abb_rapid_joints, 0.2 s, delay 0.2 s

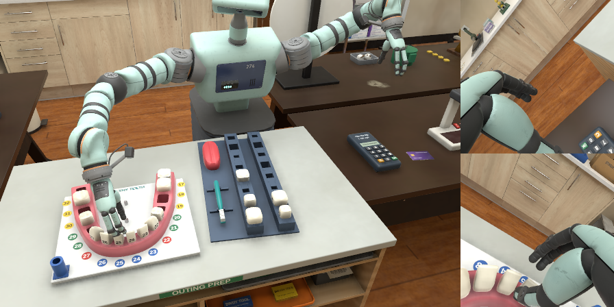R joints 92 72 -77 48 -84 59 167, 709 -456 107, 4 24 -97, 99 -11 1, 33, tips 13 16 104, 18 62 106, 4 61 105. L joints 100 124 -55 116 135 -92 51, 417 414 293, 0 0 -100, -100 0 0, 81, tips 13 10 103, 18 -89 104, 3 -90 105. Torso joints 149. Base. Camera 1347 -363 733, -79 21 -58, 26 97 0
T_ROB_R: MoveAbsJ [92.3,72.4,-77.4,48.1,-83.7,59.1,166.8], vmax, fine, tool0;
T_ROB_R: g_MoveTo 32.9;
T_ROB_R: Set_thumb [12.5,16.2,104.3];
T_ROB_R: Set_index [17.8,62.0,105.7];
T_ROB_R: Set_middle [3.7,61.3,105.1];
T_ROB_L: MoveAbsJ [100.3,123.9,-55.3,116.1,135.2,-92.1,51.2], vmax, fine, tool0;
T_ROB_L: g_MoveTo 80.6;
T_ROB_L: Set_thumb [12.7,10.3,103.3];
T_ROB_L: Set_index [17.8,-89.0,104.3];
T_ROB_L: Set_middle [3.5,-89.5,105.2];
Set_torso [148.9];
Set_base [0.0,0.0,0.0];

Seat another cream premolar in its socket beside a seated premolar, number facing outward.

T_ROB_R: MoveAbsJ [93.3,71.1,-75.1,58.0,-81.5,64.0,149.4], vmax, fine, tool0;
T_ROB_R: g_MoveTo 45.3;
T_ROB_R: Set_thumb [12.5,10.2,104.3];
T_ROB_R: Set_index [17.8,67.2,105.7];
T_ROB_R: Set_middle [3.7,68.4,105.0];
